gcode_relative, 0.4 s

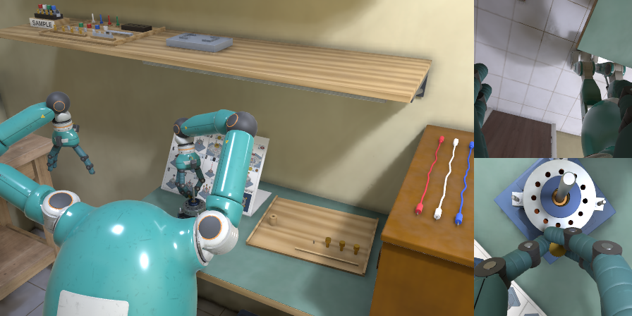R 431 -46 979, -26 -16 -95, -61 79 3, 1, tips 0 -10 145, 12 -1 143, -12 18 148. L 320 341 1095, 0 0 -100, 0 -100 0, 126, tips 0 75 145, 12 -74 147, -12 -74 147. Camera -834 -500 1815, 86 20 -46, 22 -98 0

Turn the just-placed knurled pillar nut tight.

T1 G91 G1 X4.0 Y2.1 Z-2.4 A7.0 B2.3 C23.2 S6.8
T1 M100 (thumb) 0.0 -10.4 3.4
T1 M100 (index) 0.0 -1.6 -1.7
T1 M100 (middle) 0.0 21.3 7.0
T2 G91 G1 X0.0 Y0.1 Z0.0
